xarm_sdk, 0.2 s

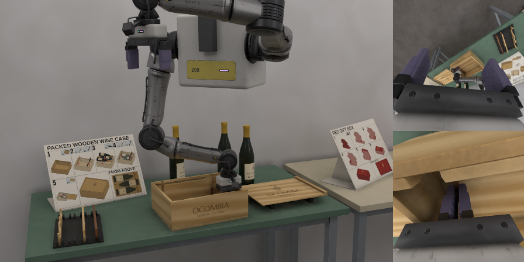R -29 8 57, 0 0 -100, 80 -59 1, 7. L 607 110 663, 0 0 -100, 0 -100 0, 94. Base. Camera 1602 873 748, -83 -52 -21, -52 85 -2
right.set_servo_cartesian([-29.4, 8.0, 57.0, 179.7, 0.0, 53.6])
right.set_gripper_position(63)
left.set_servo_cartesian([607.2, 110.4, 663.0, 180.0, 0.0, 0.0])
left.set_gripper_position(850)
base.move(0.0, 0.0, 0.0)

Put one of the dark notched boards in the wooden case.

right.set_servo_cartesian([-29.4, 8.1, 56.0, 179.6, 0.1, 53.6])
right.set_gripper_position(180)
left.set_servo_cartesian([607.2, 110.4, 663.0, 179.9, 0.0, 0.0])
